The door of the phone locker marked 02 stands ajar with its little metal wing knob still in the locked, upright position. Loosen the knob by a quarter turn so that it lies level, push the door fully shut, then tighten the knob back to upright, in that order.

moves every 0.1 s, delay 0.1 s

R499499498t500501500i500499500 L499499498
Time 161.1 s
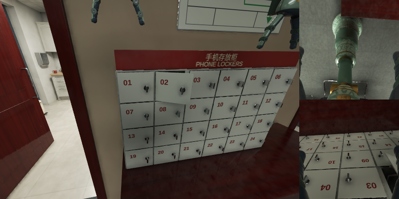C521 R574493324500600500402500481083t500451596i500549597e589439263 L482481321500600500598500519083t500550596i500451597e438450276

R497500498503499502500t500509500i500488500
R495503498507497504500t500512500
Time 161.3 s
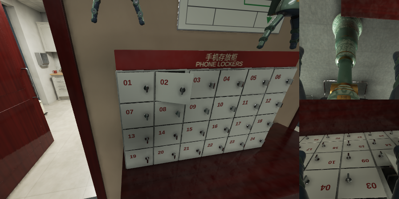C521 R574493324499600501402500481083t500452597i500548597e590439263 L482481321500600500598500519083t500550596i500451597e438450276

R494505497511495506500t500511499i500490499
R492506497514493508500t500508499i500490499
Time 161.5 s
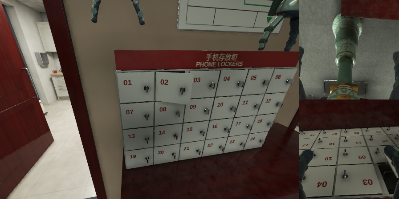C521 R573495324494599510403496477064t500462597i500537597e593442259 L482481321500600500598500519083t500550596i500451597e439450276

R491508498516492510500t500506500i500489500
R490509498517492511500t500505500i500488500
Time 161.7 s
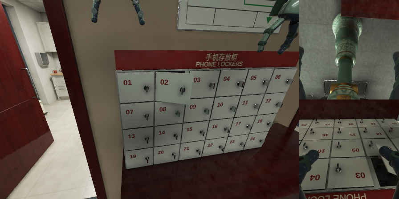C521 R571497324485597521405492470053t500466596i500531597e598447255 L482481321500600500598500519083t500550596i500451597e438450276

R490509498517492511500t500505500i500488500
R490509499518493511500t500506500i500488500 L498500498
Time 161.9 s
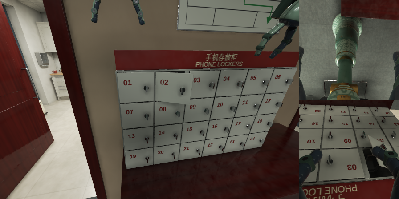C521 R569498324478593529407489465046t500469596i500526597e600450253 L482481321500600500598500519083t500550596i500451597e438450276

R488509499518493511500t500507500i500495500
R487510499518493511500t500508500i500495500
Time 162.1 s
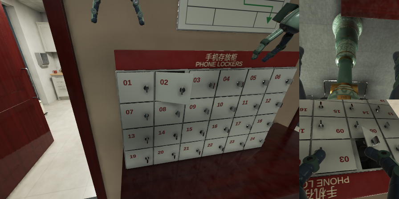C521 R566501325466584542411486456034t500473596i500518597e605462248 L482481321500600500598500519083t500550596i500451597e438450276

R487511499518495512500t500509500i500499500
R487511499518497512500t500510498i500482494
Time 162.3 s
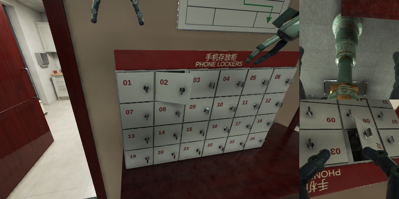C521 R564503325458576549414484452029t500477596i500517597e606462247 L482481321500600500598500519083t500550596i500451597e438450276

R487511500519498512500t500505500i500498500
R486512501519500512500t500509497i500487495
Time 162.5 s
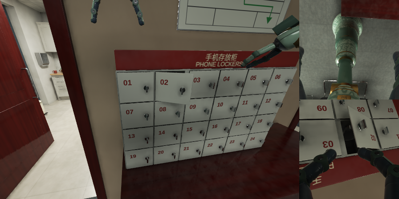C521 R561505326451565558416483448015t500484595i500510595e606461244 L482481321500600500598500519083t500550596i500451597e438450276

R484513503519504512500t500500501i500507502
R482514503518506511500
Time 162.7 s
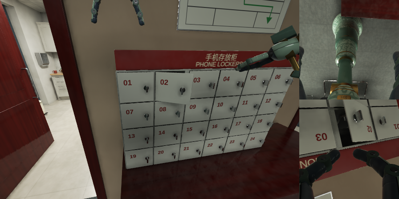C521 R557509327445547569417483446008t500488595i500507594e607465244 L482481321500600500598500519083t500550596i500451597e438450276

R479513503517508511500
R477514504517512509500
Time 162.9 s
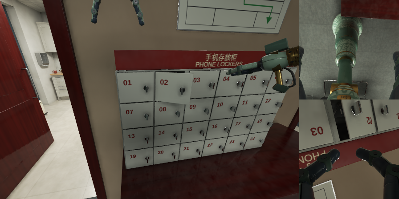C521 R552512328446533577416483449018t500485596i500514596e606468248 L482481321500600500598500519083t500550596i500451597e438450276

R478515505515517506500
R478515505512519504500
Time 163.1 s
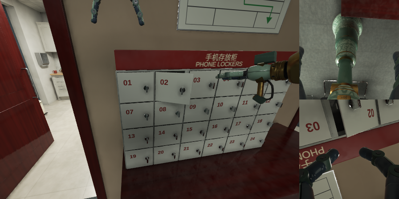C521 R549514329452523585412483455020t500484596i500515597e606472250 L482481321500600500598500519083t500550596i500451597e438450276

R477515505510520501500
R476515505508521499500
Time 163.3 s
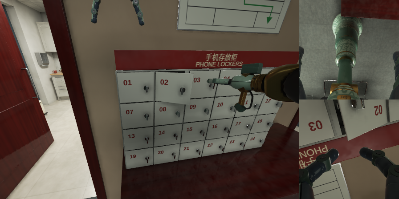C521 R543519331468513594406484471020t500484596i500515597e603494252 L482481321500600500598500519083t500550596i500451597e438450276

R475514505506521497500e467561515
R475514506505522496500e460554517
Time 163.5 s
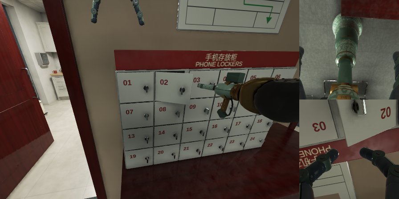C521 R539521333480510598403486482020t500484596i500515597e600501254 L482481321500600500598500519083t500550596i500451597e438450276

R476513506505522495500
R476512506504521494500
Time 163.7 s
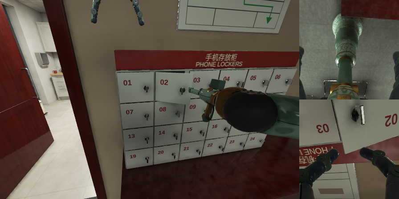C521 R534525334497507600401490498020t500484596i500515597e591514257 L482481321500600500598500519083t500550596i500451597e438450276

R478511505503520494500
R481509504502518495500
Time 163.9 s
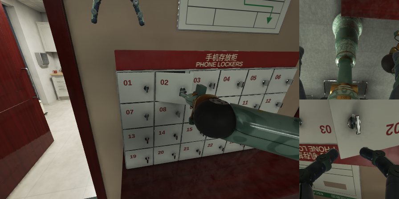C521 R529528336517503598402495517020t500484596i500515597e576526261 L482481321500600500598500519083t500550596i500451597e439450276

R485507503502514496500
R490505501501510496500
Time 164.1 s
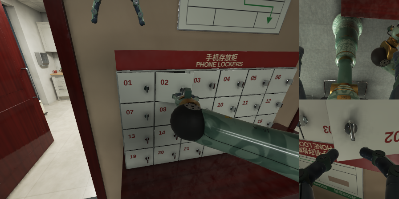C521 R526530337528501596404498528020t500484596i500515597e568530263 L482481321500600500598500519083t500550596i500451597e439450276

R494502500501505498500
R498500499501502499500
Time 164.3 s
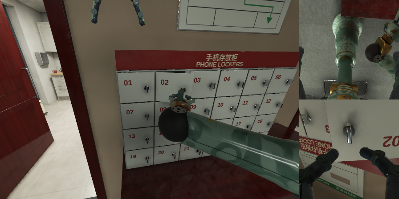C521 R525531337532500595405500532020t500484596i500515597e565531263 L482481321500600500598500519083t500550596i500451597e439450276

hold
hold
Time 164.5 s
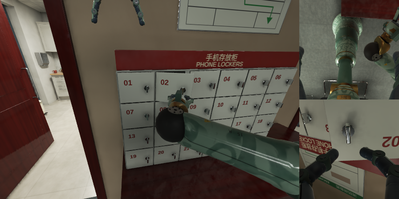C521 R524531337533500594406500533020t500484596i500515597e564531263 L482481321500600500598500519083t500550596i500451597e439450276

hold
R499499499
R500499501
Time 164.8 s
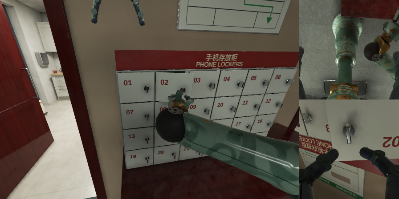C521 R524531337533500594406500533020t500484596i500515597e564531264 L482481321500600500598500519083t500550596i500451597e439450276

R503499507
R505498514
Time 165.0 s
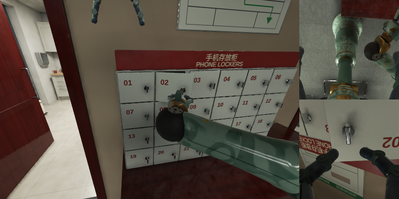C521 R525531338533500594406500533020t500484596i500515597e564531264 L482481321500600500598500519083t500550596i500451597e439450276

R507498519
R508498520
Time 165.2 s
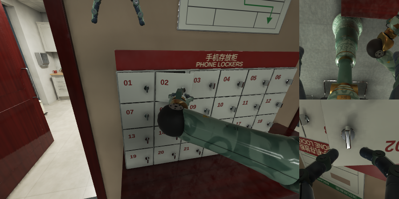C521 R526530344533500594406500533020t500484596i500515597e564530266 L482481321500600500598500519083t500550596i500451597e439450276

R506498516
R504498511
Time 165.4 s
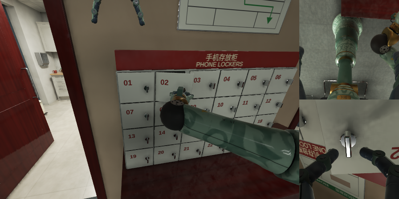C521 R528530348533500594406500533020t500484596i500515597e563529268 L482481321500600500598500519083t500550596i500451597e439450276

R503499507
R502499504
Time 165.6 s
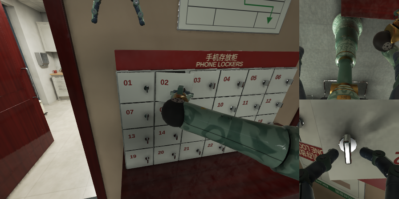C521 R529530350533500594406500533020t500484596i500515597e563528269 L482481321500600500598500519083t500550596i500451597e439450276

hold
hold
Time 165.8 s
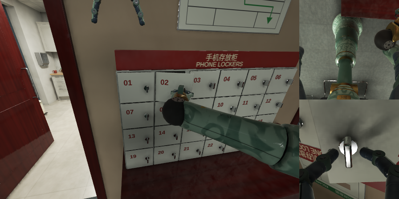C521 R529530350533500594406500533020t500484596i500515597e563528269 L482481321500600500598500519083t500550596i500451597e439450276

Rt500505500i500495500
hold
Rt500505500i500495500
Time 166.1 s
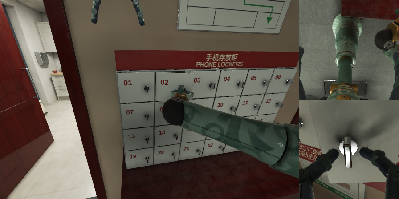C521 R529530350533500594406500533018t500485596i500515597e563528269 L482481321500600500598500519083t500550596i500451597e439450276

Rt500505500i500495500
Rt500505500i500495500
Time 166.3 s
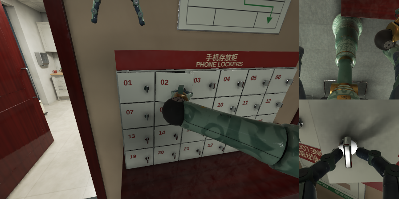C521 R529530350533500594406500533010t500490596i500511597e563528269 L482481321500600500598500519083t500550596i500451597e439450276

Rt500505500i500495500
Rt500500499i500495500
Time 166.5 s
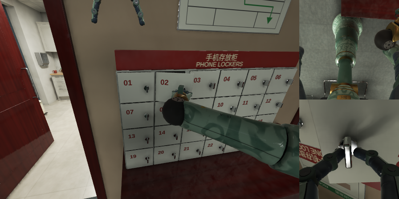C521 R529530350533500594406500533005t500491597i500508597e563528269 L482481321500600500598500519083t500550596i500451597e439450276

Rt500502499i500498499
Rt500517491i500478486
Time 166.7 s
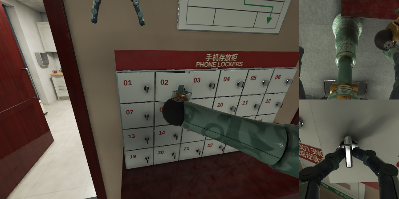C521 R529530350533500594406500533005t500491597i500507597e563528269 L482481321500600500598500519083t500550596i500451597e439450276

Rt500529479i500466467
Rt500532469i500464454
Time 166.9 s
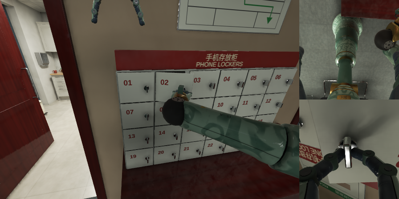C521 R529530350533500594406500533002t500492597i500506596e563528269 L482481321500600500598500519083t500550596i500451597e439450276

hold
Rt500530471
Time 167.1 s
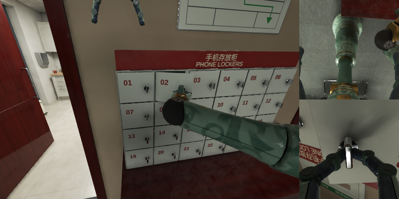C521 R529530350533500594406500533000t500494596i500505596e563528269 L482481321500600500598500519083t500550596i500451597e438450276

Rt500530472
hold
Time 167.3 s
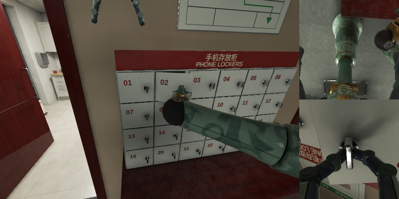C521 R529530350533500594406500533000t500494595i500505596e563528269 L482481321500600500598500519083t500550596i500451597e438450276

R499499499498500497500
R499499499493500482500
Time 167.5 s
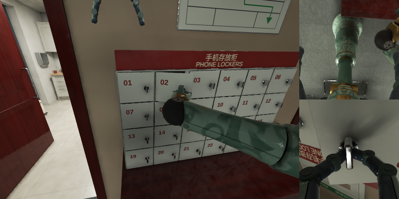C521 R529530350533500594406501533000t500494595i500505596e563528269 L482481321500600500598500519083t500550596i500451597e439450276

R499499498488500467500
R499499498485500457500e506489512
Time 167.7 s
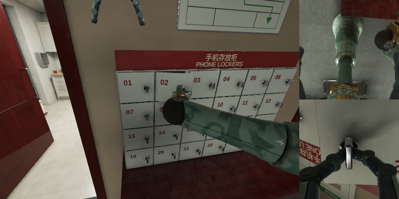C521 R529530350533500594408520532000t500494595i500505595e563527270 L482481321500600500598500519083t500550596i500451597e438450276

R499499499483500452500
R499499499482500450500
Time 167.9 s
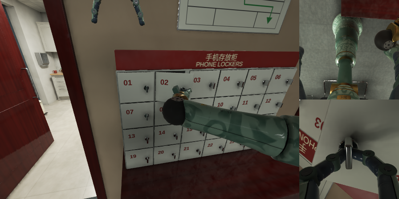C521 R529530350533500594421554528000t500494595i500505595e565525272 L482481321500600500598500519083t500550596i500451597e439450276

R499499499482500450500
R499499499483500453500
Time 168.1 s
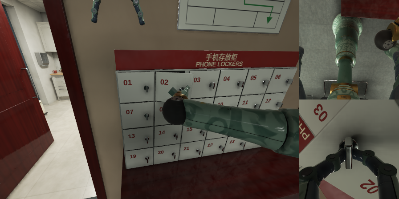C521 R529530350533500594447583518000t500494595i500505595e566522274 L482481321500600500598500519083t500550596i500451597e438450276

R499499498485500458500
R499499498489500469500
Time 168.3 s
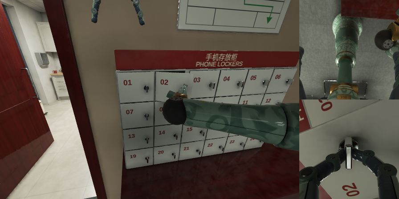C521 R529530350533500594486599505000t500494595i500505595e568519277 L482481321500600500598500519083t500550596i500451597e439450276

R499499499493499481500
R501499502497496491500
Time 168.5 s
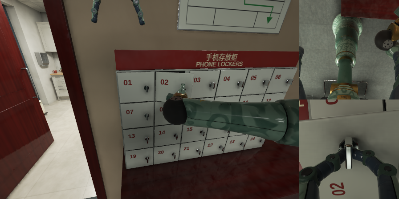C521 R529530350533500595502600499000t500494595i500505595e568518277 L482481321500600500598500519083t500550596i500451597e439450276

R503499506499492497500
R505499510500488500500
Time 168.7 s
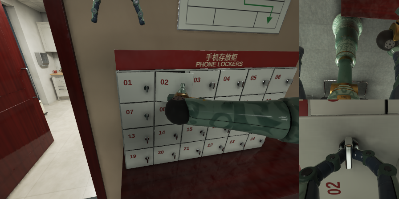C521 R530530351529500596504600499000t500494595i500505595e569518277 L482481321500600500598500519083t500550596i500451597e439450276

R505499512501485500500
R505499512500484500500
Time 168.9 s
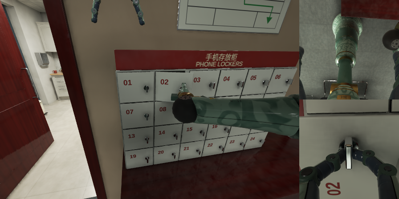C521 R531530355516500599504600500000t500494595i500505595e574515277 L482481321500600500598500519083t500550596i500451597e438450276

R504499512500484500500
R503499513500484500500
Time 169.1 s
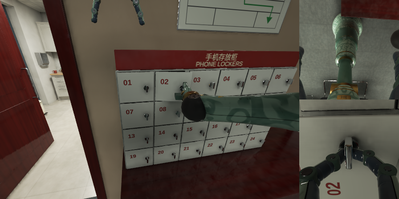C521 R532530357507500600504600500000t500494595i500505595e576513276 L482481321500600500598500519083t500550596i500451597e438450276

R502499512500485500500
R501499510500488500500e504491503
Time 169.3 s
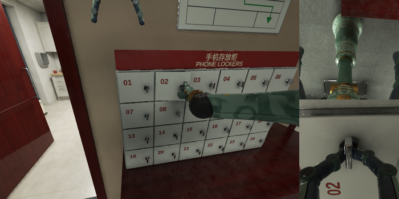C521 R532530361492500600504600500000t500494595i500505595e579510276 L482481321500600500598500519083t500550596i500451597e438450276

R501499507500490500500
R500499505500493500500
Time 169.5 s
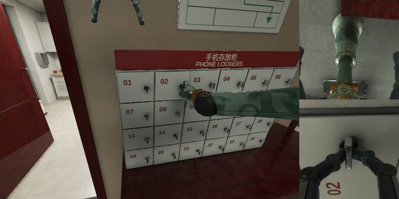C521 R532530364484500599504600501000t500494595i500505595e580508277 L482481321500600500598500519083t500550596i500451597e438450276

R499499504500496500500
R499499503
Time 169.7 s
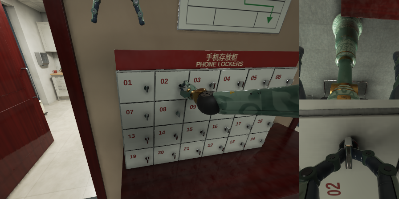C521 R532530365481500598504600501000t500494595i500505595e580508277 L482481321500600500598500519083t500550596i500451597e438450276

R498499504500500503500
R498499504498501515500
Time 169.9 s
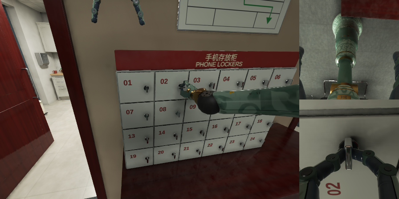C521 R532530366480500598502600500000t500494595i500505595e579509278 L482481321500600500598500519083t500550596i500451597e438450277

R498499503495500529500
R498499503492500541500t500530473i500464457
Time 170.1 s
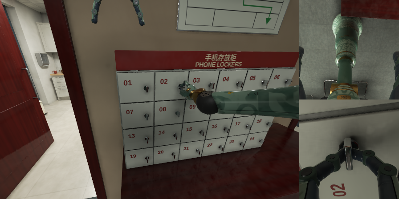C521 R532530366480500598488599498000t500494595i500505595e579509278 L482481321500600500598500519083t500550596i500451597e439450277

R499499503491501549500
R499499503490501553500
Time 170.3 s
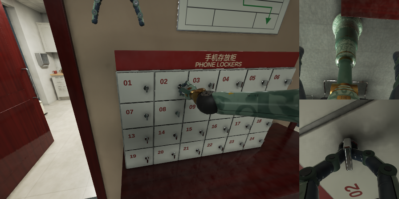C521 R532530366480500598456589491000t500494595i500505595e578511277 L482481321500600500598500519083t500550596i500451597e439450277

R499499503490500553500e493512495
R499499503491500552500
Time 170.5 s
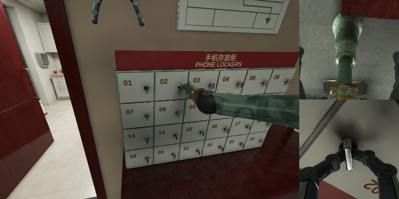C521 R532530366480500598419556483000t500494595i500505595e577516275 L482481321500600500598500519083t500550596i500451597e439450277

R499499503491501548500
R499499503492501539500
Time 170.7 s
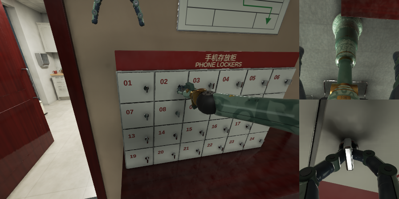C521 R532530366480500598404522481000t500494595i500505595e575519273 L482481321500600500598500519083t500550596i500451597e439450277

R499499503495501528500
R499499503498501515500
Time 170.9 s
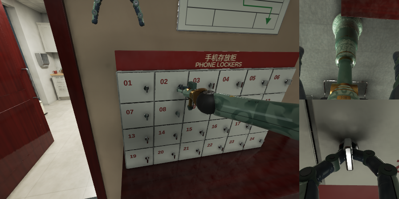C521 R532530366480500598402500480000t500494595i500505595e574521271 L482481321500600500598500519083t500550596i500451597e439450277

hold
hold
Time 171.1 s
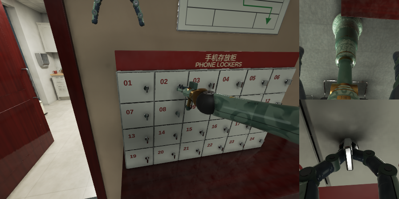C521 R532530366481500598402496481000t500494595i500505595e573521271 L482481321500600500598500519083t500550596i500451597e439450277

R500499501t500524484i500469473
R500499499500500499500t500508497i500488495
R500499499500500498500t500499500i500501500
